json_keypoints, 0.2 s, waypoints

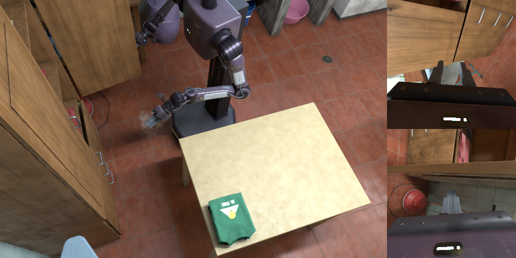R 354 -384 864, 87 19 -45, 44 10 89, 0. L 529 190 945, 87 0 -49, -49 1 -87, 34. Base. Camera 811 996 2505, -27 -37 -89, -85 53 3
{"right": {"points": [249.7, -406.4, 918.5, 350.1, -384.9, 855.5, 358.9, -383.0, 873.4]}, "left": {"points": [424.8, 190.6, 1004.1, 516.0, 190.6, 921.5, 542.5, 190.2, 968.5]}, "base": [0.0, 0.0, 0.000]}

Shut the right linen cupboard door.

{"right": {"points": [250.8, -402.6, 917.2, 351.5, -380.9, 854.9, 360.2, -379.1, 872.9]}, "left": {"points": [424.8, 190.5, 1004.2, 516.0, 190.4, 921.6, 542.5, 190.0, 968.6]}, "base": [0.0, 0.1, 0.000]}
